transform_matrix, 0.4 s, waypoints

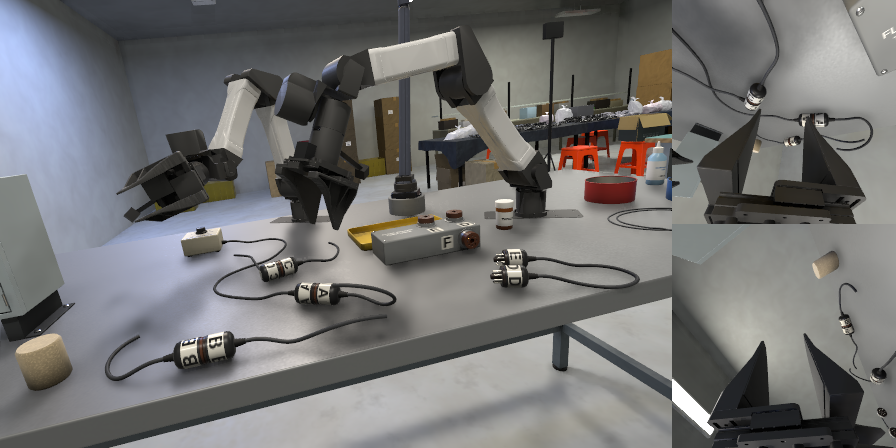R 556 -351 167, 93 36 -5, -15 26 -95, 50. L 417 -63 95, 37 -24 -90, 40 91 -7, 58. Camera 977 197 250, -89 -38 -26, -36 92 -12
right matrix: 0.334 -0.153 0.930 0.556 -0.895 0.258 0.364 -0.351 -0.296 -0.954 -0.051 0.167; gripper: 0.050
left matrix: -0.836 0.401 0.375 0.417 0.332 0.913 -0.236 -0.063 -0.437 -0.073 -0.897 0.095; gripper: 0.058

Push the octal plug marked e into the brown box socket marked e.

right matrix: 0.336 -0.154 0.929 0.556 -0.894 0.258 0.366 -0.351 -0.296 -0.954 -0.051 0.167
left matrix: -0.960 0.031 0.278 0.409 -0.032 0.975 -0.220 0.001 -0.278 -0.220 -0.935 0.105
